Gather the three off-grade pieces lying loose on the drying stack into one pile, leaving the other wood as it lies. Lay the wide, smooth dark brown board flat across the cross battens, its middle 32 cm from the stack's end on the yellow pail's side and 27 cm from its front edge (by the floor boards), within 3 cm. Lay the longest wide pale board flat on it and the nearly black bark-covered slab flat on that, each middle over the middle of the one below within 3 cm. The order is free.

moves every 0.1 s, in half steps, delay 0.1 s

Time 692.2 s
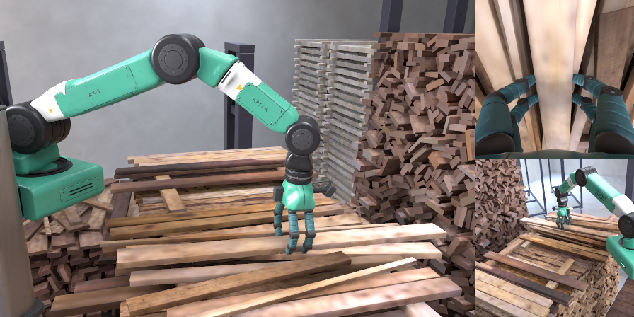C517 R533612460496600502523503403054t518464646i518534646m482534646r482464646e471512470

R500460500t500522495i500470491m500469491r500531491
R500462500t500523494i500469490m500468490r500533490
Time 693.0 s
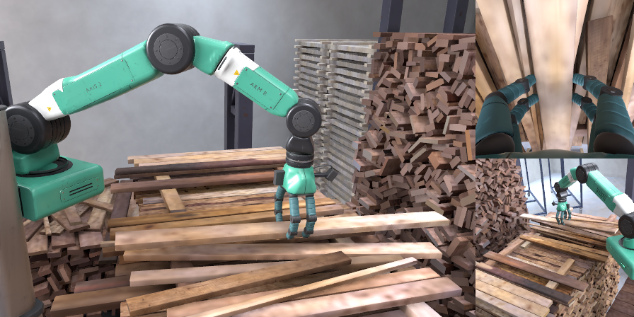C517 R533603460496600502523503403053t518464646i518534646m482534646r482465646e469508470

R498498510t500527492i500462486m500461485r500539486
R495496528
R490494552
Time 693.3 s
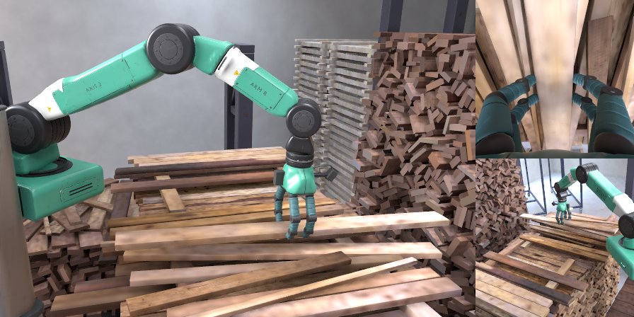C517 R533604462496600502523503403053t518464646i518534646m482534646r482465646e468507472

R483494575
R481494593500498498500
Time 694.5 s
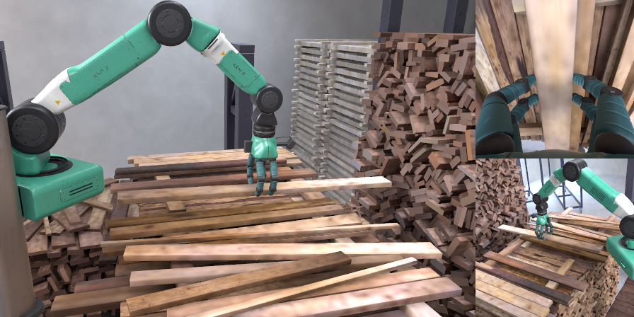C517 R516603523498600502524502403053t518464646i518534646m482534646r482465646e458495507

R447504598500498498500
R445506594
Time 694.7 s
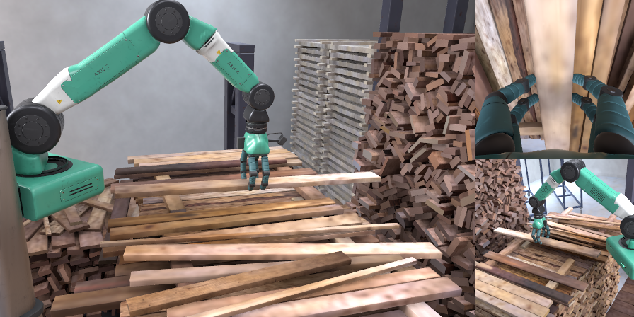C517 R509604536498600502525502403053t518464646i518534646m482534646r482465646e455494513

R441506592
R441508590
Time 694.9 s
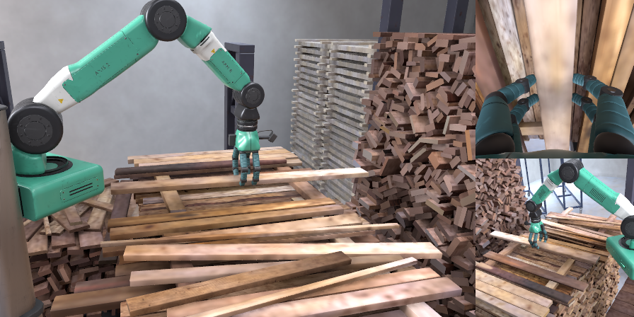C517 R504605543499600502525502403053t518465646i518534646m482534646r482465646e452493519

R439508590502500500500
R439508588
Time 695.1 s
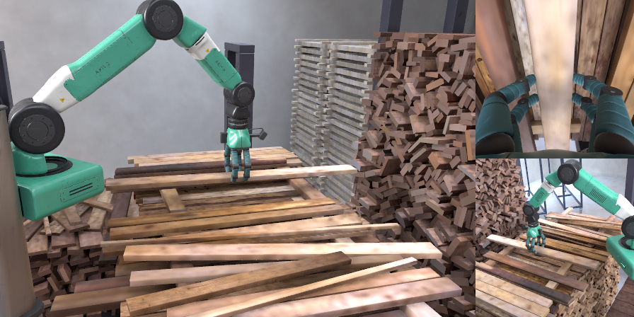C517 R498606553499600502525502403053t518465646i518534646m482534646r482465646e449493525

R441508584
R452512572500500498500
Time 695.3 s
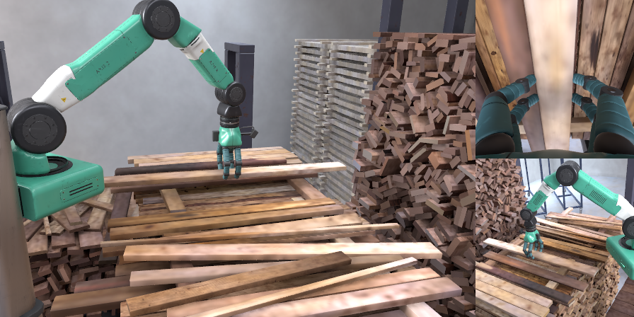C517 R490607565499600502525502403053t518464646i518534646m482534646r482465646e445493530

R466520557
R479524537
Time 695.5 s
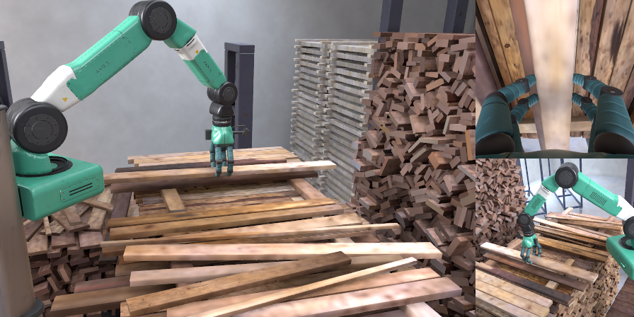C517 R486609570500600502525502403053t518464646i518534646m482534646r482465646e443495535

R487524520
R494518510
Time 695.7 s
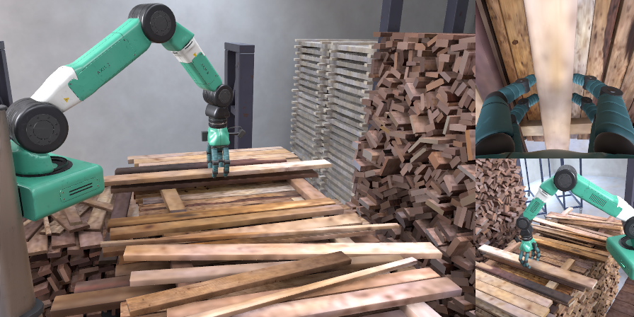C517 R484612574500600502525502403053t518464646i518534646m482534646r482465646e443497537

R498514504
R500508500
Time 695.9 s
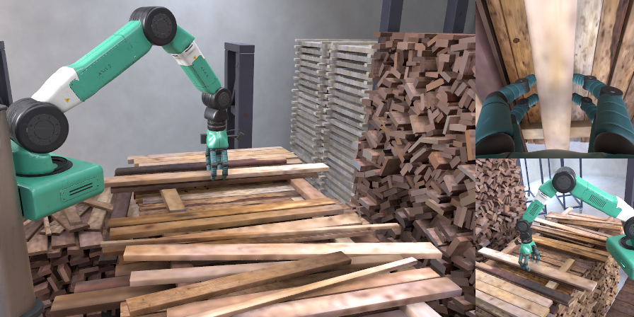C517 R484614574500600502525502403053t518464646i518534646m482534646r482465646e444498538

hold
hold
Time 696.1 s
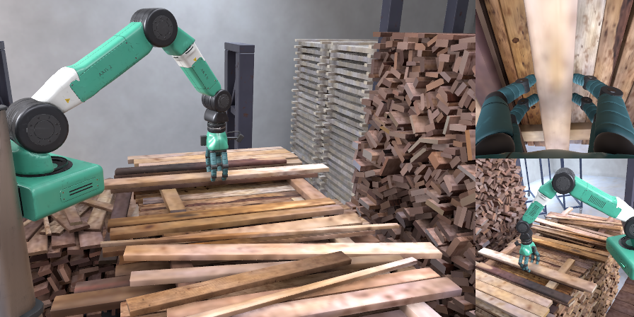C517 R484614574500600502525502403053t518465646i518534646m482534646r482465646e444498538

R500502500t500521495i500470491m500469490r500530491
Rt500507499i500489498m500489498r500511498
Rt500499500i500501500m500501500r500499500
Rt500497500i500503500m500503500r500497500
Rt500497500i500503500m500503500r500497500
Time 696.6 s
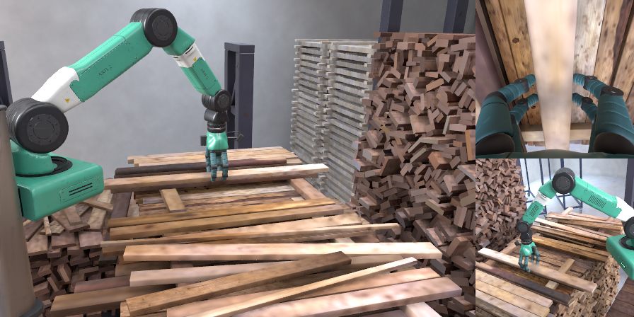C517 R484614574500600502525502403058t518462646i518536646m482537646r482462646e444498538

hold
hold
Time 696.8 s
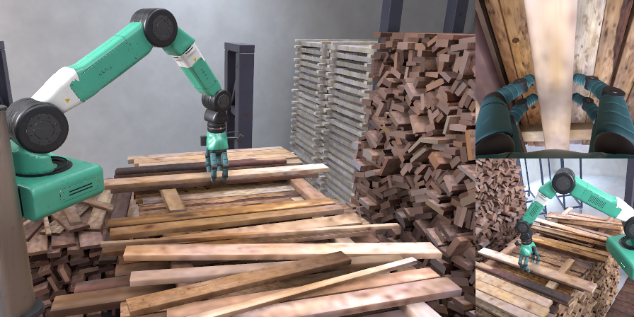C517 R484615574500600502525502403061t518460646i518538646m482538646r482461646e444498538

Ri500503500m500502500r500499500
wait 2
R500486500
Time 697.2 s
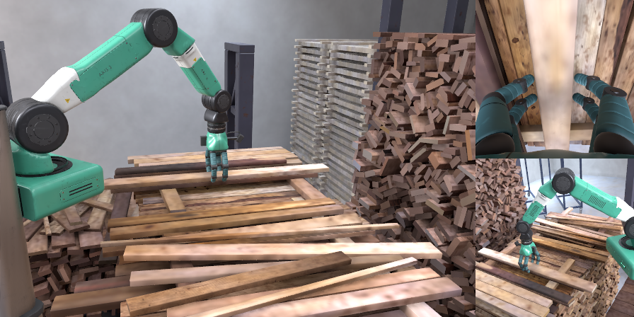C517 R484615574500600502525502403063t518460646i518539646m482539646r482461646e444498538

R500468500
R496448508
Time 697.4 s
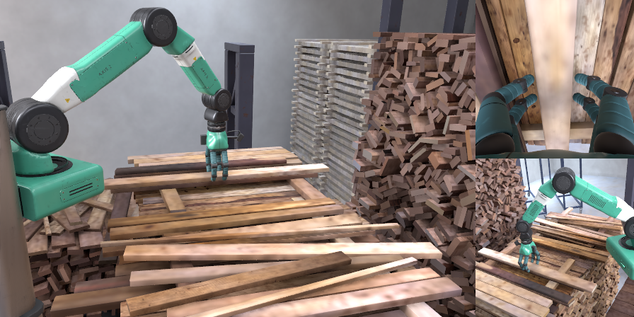C517 R484610574500600502525502403063t518460646i518540646m482539646r482461646e443496537

R491440522i500500501m500500501r500501500
R482446547t500506500i500491500m500491500r500509500
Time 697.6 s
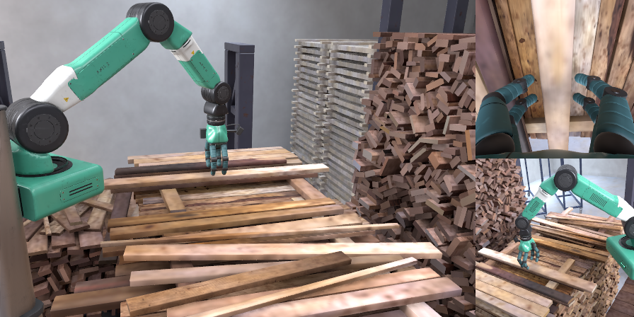C517 R483604577500600502525502403063t518461646i518540646m482539646r482461646e441493536

R474462571498498500500t500504500i500496500m500497500r500503500
R469484581t500508500i500488499m500488499r500511499
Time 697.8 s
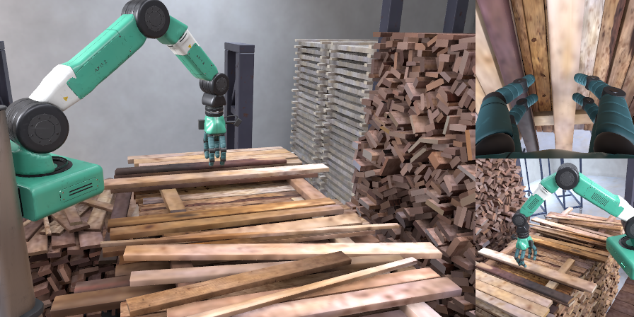C517 R480601583500600502525502403054t518464646i518535646m482535646r482466646e438493539

R471496577498498500500t500500501i500501500m500501500r500498500
R476500563498498500500t500499500
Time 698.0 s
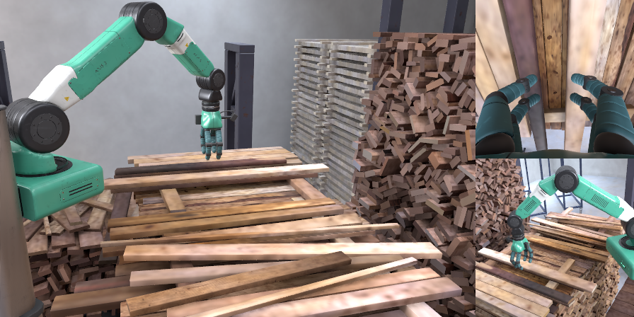C517 R477600592500600501526501403048t518467646i518531646m482531646r482469646e435496544

R480500551
R485500540
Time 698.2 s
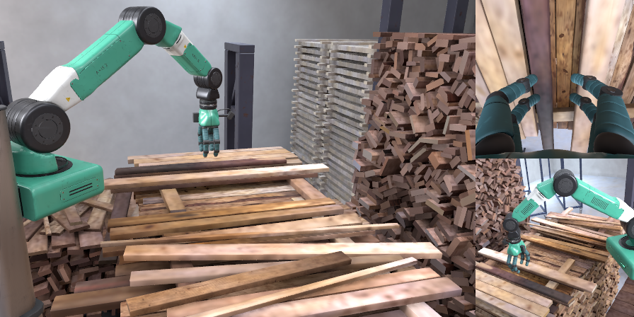C517 R475600598500600500527500404054t518464646i518535646m482535646r482464646e434498547

R489500528500500500500
hold
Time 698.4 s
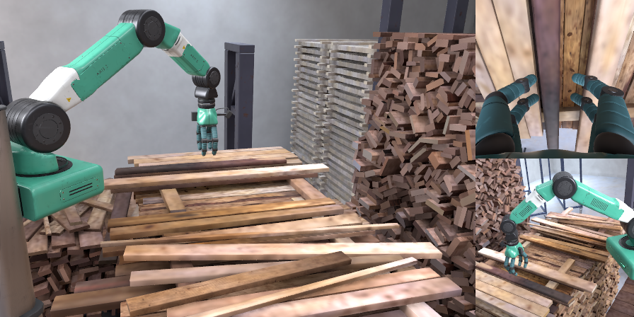C517 R474600600500600500527500404055t518464646i518535646m482535646r482464646e433499549

R500500504
hold
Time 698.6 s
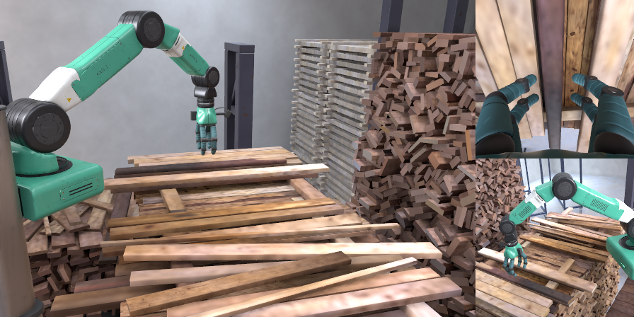C517 R474600601500600500527500404055t518464646i518535646m482535646r482464646e433500549

R500502500
hold
hold
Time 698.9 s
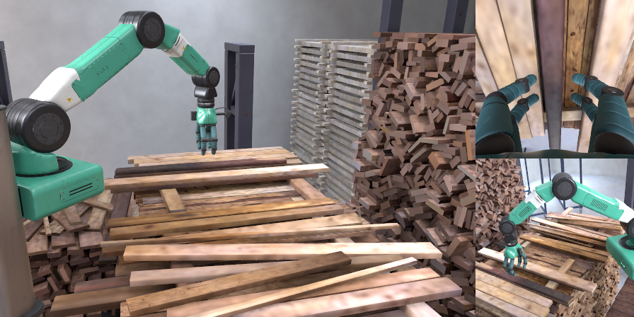C517 R473600601500600500527500404055t518464646i518535646m482535646r482464646e433500549

hold
R500514500
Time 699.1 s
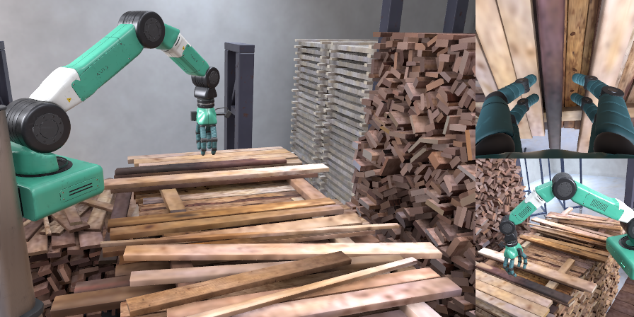C517 R473600601500600500527500404055t518464646i518535646m482535646r482464646e433500549

R498530500
R498546500500502500500
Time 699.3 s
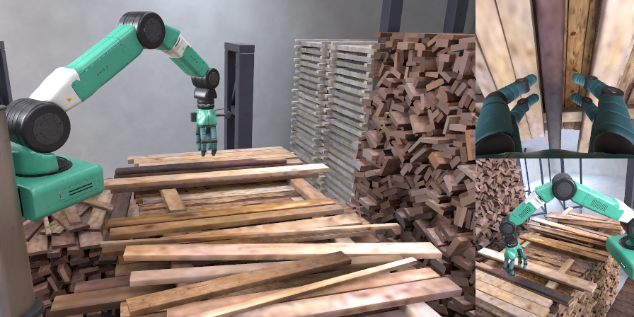C517 R473603601500600500527500404055t518464646i518536646m482535646r482464646e434501550

R498548502
R498542500
